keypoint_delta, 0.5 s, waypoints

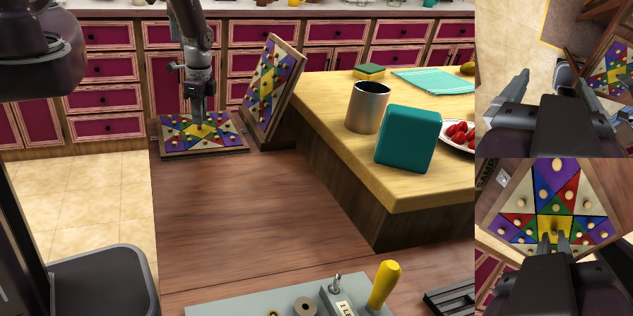R -86 445 864, 0 100 0, -30 0 -96, 18. L -174 306 1135, 1 100 0, 42 0 -91, 94. Base. Camera 502, 3 55 83, 100 -5 0

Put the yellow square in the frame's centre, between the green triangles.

R450410510511500538489500462 L502500500496500499496499499 B500500500
